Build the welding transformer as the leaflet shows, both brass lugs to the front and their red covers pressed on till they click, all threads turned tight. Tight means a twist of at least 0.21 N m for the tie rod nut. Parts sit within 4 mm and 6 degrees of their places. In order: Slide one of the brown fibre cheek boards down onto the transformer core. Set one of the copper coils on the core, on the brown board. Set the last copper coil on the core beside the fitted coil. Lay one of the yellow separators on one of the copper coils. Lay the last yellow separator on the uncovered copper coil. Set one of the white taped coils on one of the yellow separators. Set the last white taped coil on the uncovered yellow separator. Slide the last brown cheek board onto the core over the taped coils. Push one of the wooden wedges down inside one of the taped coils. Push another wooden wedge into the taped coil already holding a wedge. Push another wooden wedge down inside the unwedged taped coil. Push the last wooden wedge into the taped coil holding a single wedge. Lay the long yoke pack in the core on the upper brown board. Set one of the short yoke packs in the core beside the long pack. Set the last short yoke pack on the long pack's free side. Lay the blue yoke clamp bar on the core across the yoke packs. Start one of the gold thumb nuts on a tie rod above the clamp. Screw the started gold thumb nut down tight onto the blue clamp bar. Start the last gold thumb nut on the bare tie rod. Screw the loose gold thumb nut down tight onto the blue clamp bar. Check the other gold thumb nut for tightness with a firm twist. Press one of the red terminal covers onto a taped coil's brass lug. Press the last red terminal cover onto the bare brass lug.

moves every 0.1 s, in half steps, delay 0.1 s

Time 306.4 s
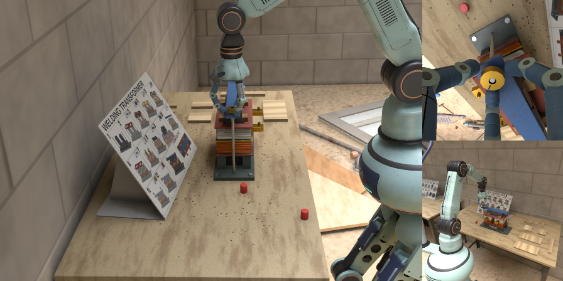C525 R509645608500600500442500582034t500475646i521512646m478512647e587545612

R500500500502390500500
R500500500502390500500
R500500500500390500500
R500500500500392500500
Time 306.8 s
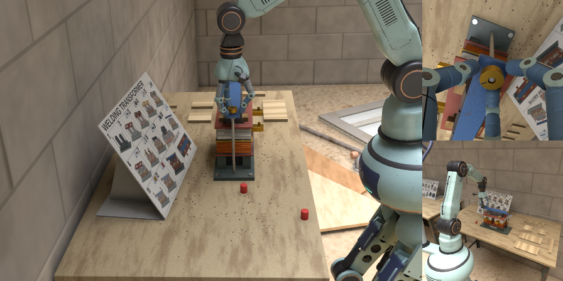C525 R509645608500600500400500502035t500475647i522513646m478513647e587545612

R500500500500392500500
R500500500500390500500
R500500500500390500500
R500500500502390502500
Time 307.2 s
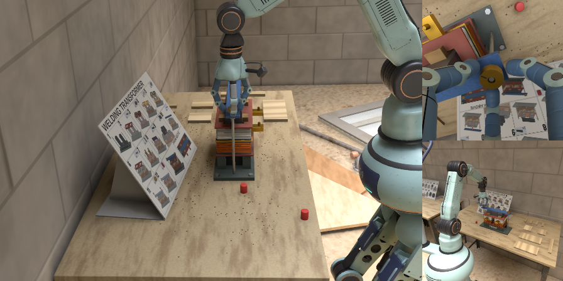C525 R509645608501600500431500428035t500475647i522513646m478513647e586545612

R500500500502390502500
R500500500500390500500
R500500500500392500500
R500500500502390500500
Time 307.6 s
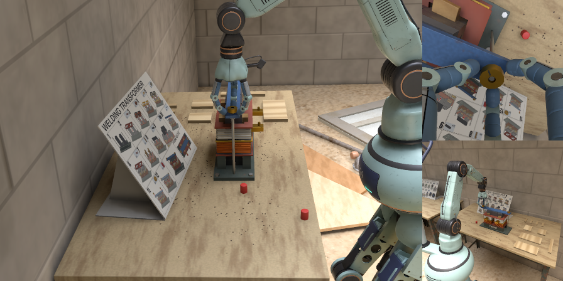C525 R509645608500600500507500400035t500475647i522513646m478513647e587545612

R500500500502390500500
R500500498500390500500
R500500500500392500500
R500500500500390500500
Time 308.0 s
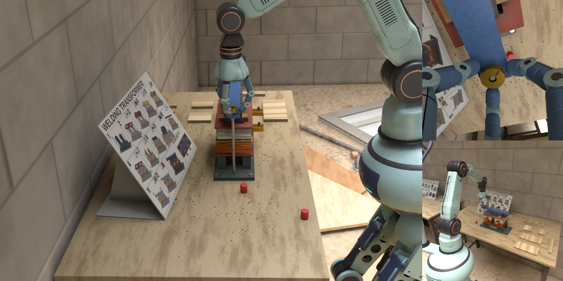C525 R509645608501600500578500437035t500475647i522513646m478513647e586545612

R500500500500396500500
R500500500500436502500
R500500500500478502500
hold
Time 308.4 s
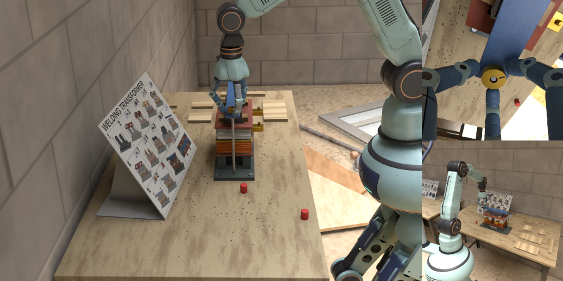C525 R509645608500600500598500482035t500475647i522513646m478513647e587545612

hold
Rt500506500i496497500m505497500
R500498500t500510500i491494500
Rt500505500m505497500
R500500500500508500500t500501500i501500500m505497500
